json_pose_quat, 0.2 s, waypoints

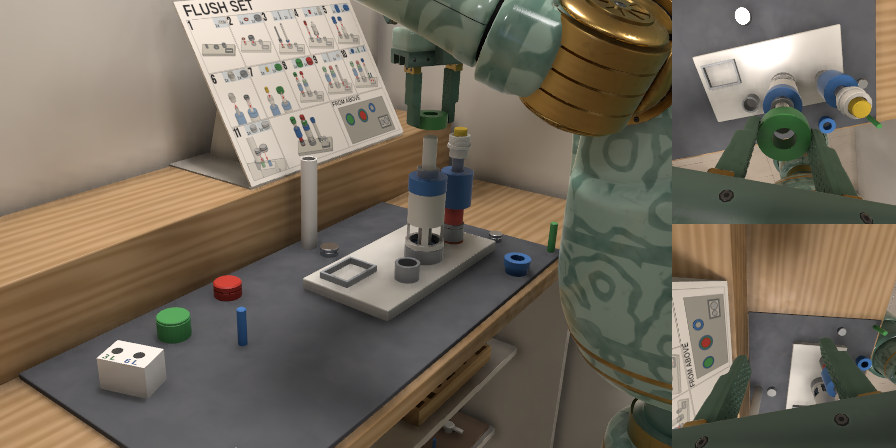R 560 -147 299, -1 0 -100, -88 -47 1, 68. L 393 60 247, 0 0 -100, -26 -97 0, 47. Base. Camera -264 810 483, 70 -61 -38, -66 -75 1
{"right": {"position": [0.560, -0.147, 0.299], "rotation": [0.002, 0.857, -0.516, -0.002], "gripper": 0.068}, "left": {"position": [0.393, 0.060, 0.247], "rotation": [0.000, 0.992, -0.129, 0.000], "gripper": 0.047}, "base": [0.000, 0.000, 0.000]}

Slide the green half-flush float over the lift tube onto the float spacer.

{"right": {"position": [0.560, -0.148, 0.299]}, "left": {"position": [0.389, 0.061, 0.239], "rotation": [0.001, 0.992, -0.129, -0.001], "gripper": 0.037}}
